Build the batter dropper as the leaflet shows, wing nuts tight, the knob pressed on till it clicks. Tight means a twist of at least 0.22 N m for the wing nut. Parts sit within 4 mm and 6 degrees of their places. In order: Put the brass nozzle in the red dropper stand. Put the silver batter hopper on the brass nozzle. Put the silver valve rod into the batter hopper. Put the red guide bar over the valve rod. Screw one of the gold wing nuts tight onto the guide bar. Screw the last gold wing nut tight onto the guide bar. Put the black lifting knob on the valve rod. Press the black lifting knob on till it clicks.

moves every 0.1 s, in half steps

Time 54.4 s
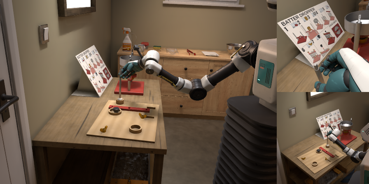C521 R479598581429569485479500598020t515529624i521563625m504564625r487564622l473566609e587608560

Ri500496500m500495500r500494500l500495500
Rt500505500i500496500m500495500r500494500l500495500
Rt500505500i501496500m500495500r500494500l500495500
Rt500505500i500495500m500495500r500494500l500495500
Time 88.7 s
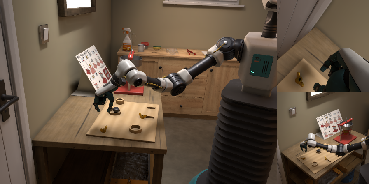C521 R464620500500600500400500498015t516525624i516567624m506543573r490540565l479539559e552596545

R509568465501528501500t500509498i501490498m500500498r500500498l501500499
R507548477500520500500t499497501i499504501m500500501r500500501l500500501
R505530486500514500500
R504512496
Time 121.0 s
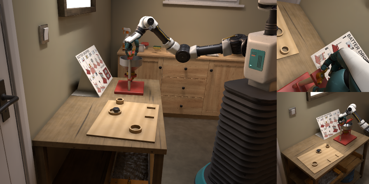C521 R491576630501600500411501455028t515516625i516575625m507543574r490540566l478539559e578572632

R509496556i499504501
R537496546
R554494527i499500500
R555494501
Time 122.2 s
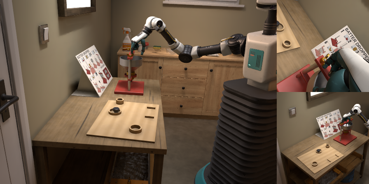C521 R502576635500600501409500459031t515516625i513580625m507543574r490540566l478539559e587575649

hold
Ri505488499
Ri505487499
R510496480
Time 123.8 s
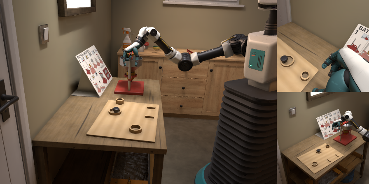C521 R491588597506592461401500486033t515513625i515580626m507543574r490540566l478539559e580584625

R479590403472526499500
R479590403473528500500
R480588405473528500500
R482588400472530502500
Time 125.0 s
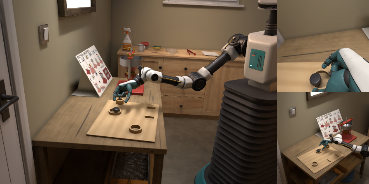C521 R480625552477567430405500531033t515513625i515580626m507543574r490540566l478539559e593606593

hold
hold
R503496500
hold
R501496501
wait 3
R498506493
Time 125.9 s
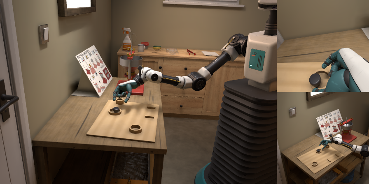C521 R480625552477567430405500531033t515513625i515580626m507543574r490540566l478539559e593606593

R492518485
R489528479497500500500
R489530477
R490528478
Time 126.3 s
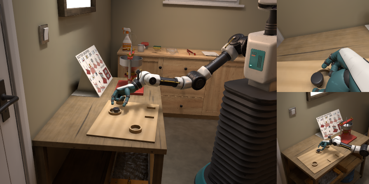C521 R477631548477566429405500531033t515513625i515580626m507543574r490540566l478539559e592604590

R492524482t500505500i500495500
R497516489t501513498i501489498m500500499r500500499l500500499
R500508492t500504500i500496500m500500501r500500501l501500500
R501500496
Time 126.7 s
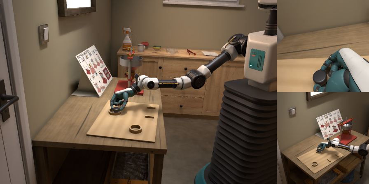C521 R475635546477566429405500531021t515522624i515572625m507543574r490540566l479539559e590601587

Rr500500501l500500501
Rt500499500i500501500
Rt500504500i500493500
Rt500505500
R503496500t500505500i500493499
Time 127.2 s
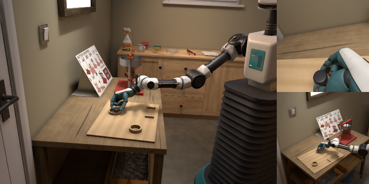C521 R475635545477566429405500531020t515522624i515570626m507543575r490540567l478539560e590601587

Rt500505500i500492499
Rt501508498i501489497m500500499r500500499l501500499
Rt502525492i504474491m500500497r500500497l501500498
Rt504540483i507462481l501500497
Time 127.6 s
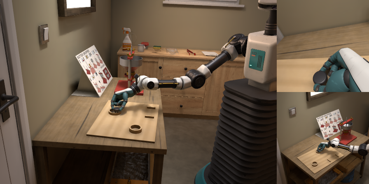C521 R475635546477566429405500531017t515523624i515566625m507543573r490540565l479539559e590601587

Rt505543480i508460478m500500497r500500497
R503494500t505543481i508459478m500500497r500500497l500500497
R503484500m500500497r500500497
R503472500i508458478m500500497r500500497l500500498
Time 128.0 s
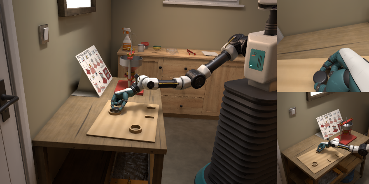C521 R475634546477566429405500531015t514525624i516567625m507544569r490540561l479540555e590601587

R503458500m500500497r500500497l501501498
R503448500
R503452500m500500497r500501497l500501498
R504464498
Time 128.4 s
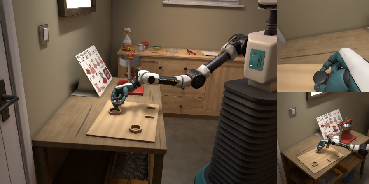C521 R475626546477566429405500531015t514525624i515567625m507544566r491540558l479541553e590601587

R504480498m500500497l500501498
hold
R503496500m500501498r499501499l500501499
hold
hold
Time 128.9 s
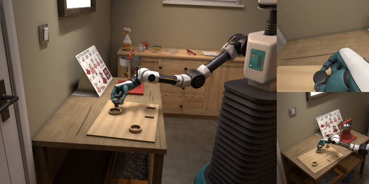C521 R475624546477566429405500531016t514525624i515567625m507545563r490542556l478542551e590601587

R506474524500508500500r500502499
R510452549500518500500
R514432571501526501500
R519420581500530500500
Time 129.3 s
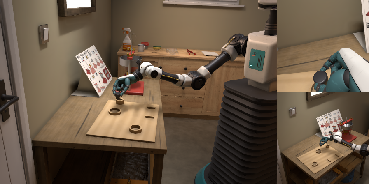C521 R477614557467567433410500544016t514525624i515567625m507545562r490543556l478542551e592604591

R521408588500532500500
R522402589500534500500
R526398591500534500500
R528400589500534500500
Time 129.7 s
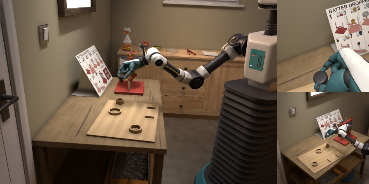C521 R481595576452566442423500564016t514525624i515567625m507545562r490543556l478542551e592606600

R528402592501534499500
R527402593501532499500
R527406596500532500500
R526412601500532500500
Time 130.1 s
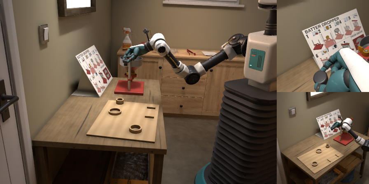C521 R486577596440567455440500580016t514525624i515567625m507545562r490543556l478542551e588601608

R524420605500530500500
R525426611500530500500
R524438615501530499500
R521444618501528499500
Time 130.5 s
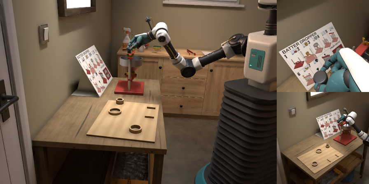C521 R490563620433567469458500591016t514525624i515567625m507545562r490543556l478542551e584594621

R517454622500526500500
R516464624500526500500
R514474614500522500500
R511480596500518500500
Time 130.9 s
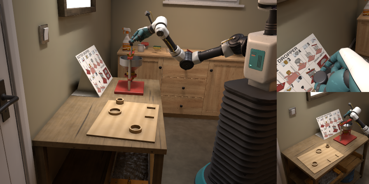C521 R492557645428567480474501597016t514525624i515567625m507545562r490543556l478542551e586585639

R508488569500514500500
R505490542501510501500
R504494520
hold
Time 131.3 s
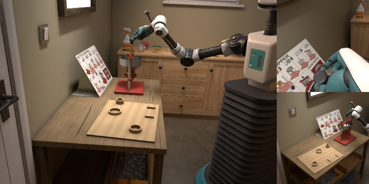C521 R492556654427567485480501598016t514525624i515567625m507545562r490543556l478542551e589582647

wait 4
R503496497
hold
hold
hold
R504498498
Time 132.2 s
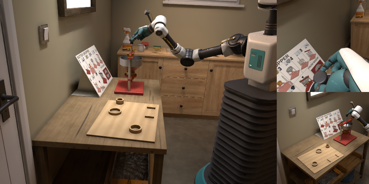C521 R492556654427567485480500598016t514525624i515567625m507545562r490543556l478542551e589582647

R503502500499500499500
R503504503
R503504503
R503506500500498500500
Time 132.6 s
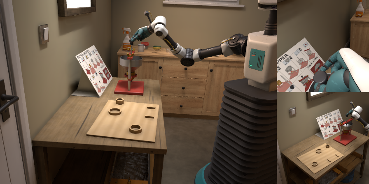C521 R492558654428567484480501598016t514525624i515567625m507545562r490543556l478542551e590582648

R503506500
R503506500
R503504500
R503506497
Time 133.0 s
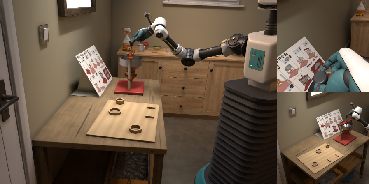C521 R492559654428567484479501598016t514525624i515567625m507545562r490543556l478542551e591582650

R504506498
R504506498
R503504500
R501504499
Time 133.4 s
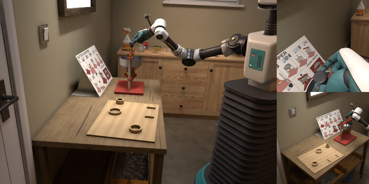C521 R492562654428567484479501598016t514525624i515567625m507545562r490543556l478542551e593582651

R503506500
R504506498
R504508498
R501508499
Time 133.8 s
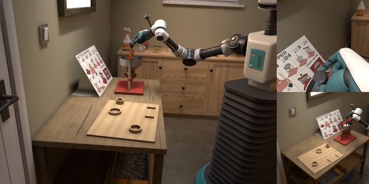C521 R493563654427567484479501598016t515525624i515567625m507545562r490543556l478542551e594583652

R500496500
hold
R501496499
hold
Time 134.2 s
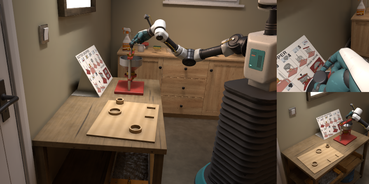C521 R492563654428567484479501598016t515525624i515567625m507545562r490543556l478542551e593583652

hold
hold
R501500499
R501504499
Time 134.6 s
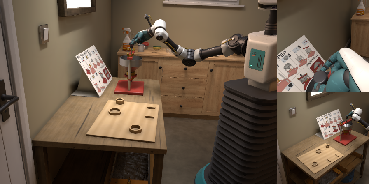C521 R492563654428567484479501598016t515525624i515567625m507545562r490543556l478542551e593583652

R501508499
R501512499
R501516499
R500520500
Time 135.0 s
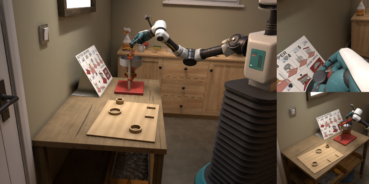C521 R493563654427566484479500598016t517525624i515567625m507545562r490543556l478542551e594583653

R499522499
R497526497
R497530497
R497534497
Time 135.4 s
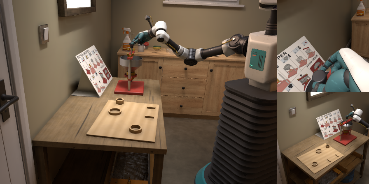C521 R493564655426565484479500598016t520525624i516566625m507545562r490543556l478542551e595583654

R497536497
R496538496
R497500497500500500500
R496498496498500496500
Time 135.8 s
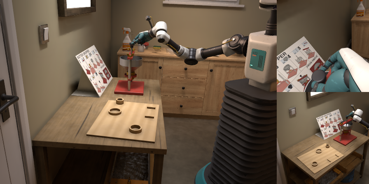C521 R493563655426565485479499598016t521525624i515566625m507545562r490543556l478542551e596582656

hold
Rt500542480
R501504496
hold
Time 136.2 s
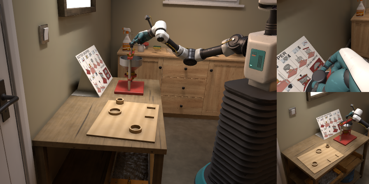C521 R493563655426566484479500598015t521525624i515566625m507545562r490543556l478542551e595583654

R501496499500500500500
hold
hold
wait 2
R503496500
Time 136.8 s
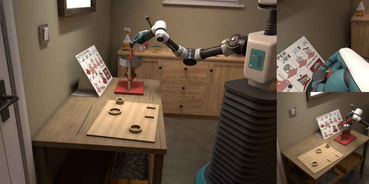C521 R493563655427566485479500598015t521525624i515567625m507545562r490543556l478542551e595582654

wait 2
R503496497
hold
R503496500
hold
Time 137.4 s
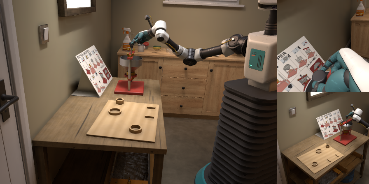C521 R493563655427566484479500598015t521525624i515567625m507545562r490543556l478542551e595582655

hold
hold
hold
Rt500524492i504475491
Rt500502500i500497500
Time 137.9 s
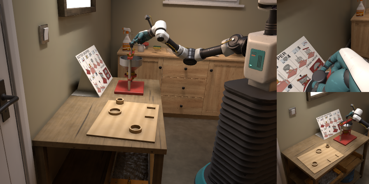C521 R493563655427566484479500598016t521525624i515567625m507545562r490543556l478542551e595582655

Rt500498500i500502500
Rt500497500i500504500
Rt498493499i500508499m500499502r500499502l500499501
Rt496493500i501508500m500499506r500498504l500498503
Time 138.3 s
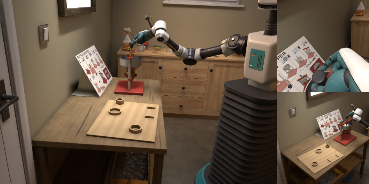C521 R493563655427566484479500598025t520519624i515573625m507544564r490543557l478541552e595582655

Rt495497500i500504500m499499509r500497505l501498506
Rt496501500r500499506l500500504
R504494498t498497500i500504500m500500505l500500502
R507492495499500499500m500500503r500501503l500500502
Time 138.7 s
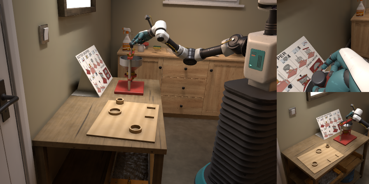C521 R493563655427566484479500598028t516517624i515577625m506543572r490541563l478540556e595582655

R511486497498500496500r500500502
R520476499r500500502
R524466503l500500501
R527462506r500499501
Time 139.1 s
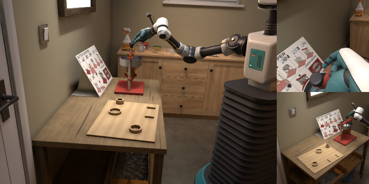C521 R496560655428567484479501598033t515514624i515580625m506543574r490541565l478540558e596579657

R523466504
R518474500l501499501
R511484499
hold
